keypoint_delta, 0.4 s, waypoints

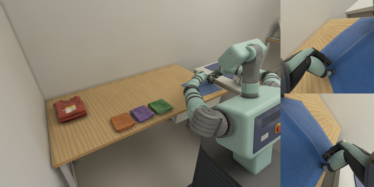R 587 728 1255, 7 100 7, -49 -2 87, 15, tips 12 22 105, 18 51 106, 4 49 105. L 397 728 1156, 12 99 8, 48 2 -87, 14, tips 13 -24 105, 17 -51 105, 4 -51 105. Base. Camera 1523, -2 55 84, 100 4 0

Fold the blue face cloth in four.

R500503500493501514508501488t501508500i500489499m500491500 L499503501494500512508500487t500492500i500509500m500507500 B500500500
